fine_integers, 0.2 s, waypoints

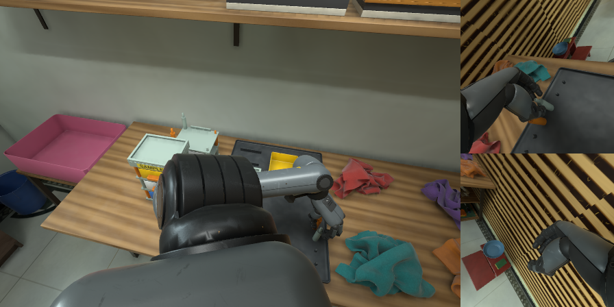R 380 -562 336, 0 3 -100, 100 6 0, 28, tips 17 24 124, 25 69 125, 6 68 125, -13 41 67. L 401 355 77, 1 0 -100, -60 80 -1, 21, tips 17 -27 123, 25 -65 125, 6 -65 125, -13 -40 67. Base. Head 80 45. Camera 64 80 749, 12 69 -71, 99 -17 0
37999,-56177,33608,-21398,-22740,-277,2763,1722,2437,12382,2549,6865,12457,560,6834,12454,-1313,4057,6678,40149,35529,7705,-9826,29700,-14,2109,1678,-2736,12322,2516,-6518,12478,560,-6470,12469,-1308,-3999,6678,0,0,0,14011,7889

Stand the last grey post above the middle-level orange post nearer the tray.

37998,-56188,33600,-21396,-22739,-277,2750,1732,2389,12298,2518,6872,12454,560,6838,12451,-1332,4050,6613,40157,35527,6398,-9812,29686,-10,746,1678,-3636,12322,2416,-6018,12478,560,-5970,12469,-1327,-4023,6648,2,2,0,14007,7889
